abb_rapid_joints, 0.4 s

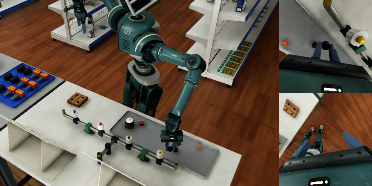R joints -11 113 37 128 -57 94 -131, 300 -297 1226, 0 0 -100, 0 -100 0, 110. L joints 59 115 -103 92 -76 48 -143, 140 648 927, 0 0 -100, 91 -41 0, 24. Torso joints 501. Base. Camera 721 1441 2127, -34 -68 -65, -90 44 1
T_ROB_R: MoveAbsJ [-11.4,113.0,37.1,127.9,-57.2,94.3,-131.1], vmax, fine, tool0;
T_ROB_R: g_MoveTo 110.0;
T_ROB_L: MoveAbsJ [58.7,114.8,-103.3,92.4,-75.6,48.4,-143.5], vmax, fine, tool0;
T_ROB_L: g_MoveTo 23.8;
Set_torso [500.7];
Set_base [0.0,0.0,0.0];

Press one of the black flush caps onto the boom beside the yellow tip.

T_ROB_R: MoveAbsJ [-11.4,113.0,37.1,127.8,-57.1,94.3,-131.1], vmax, fine, tool0;
T_ROB_L: MoveAbsJ [60.6,112.4,-99.1,80.9,-70.9,56.8,-135.4], vmax, fine, tool0;
T_ROB_L: g_MoveTo 12.7;
Set_base [-0.1,0.0,0.0];
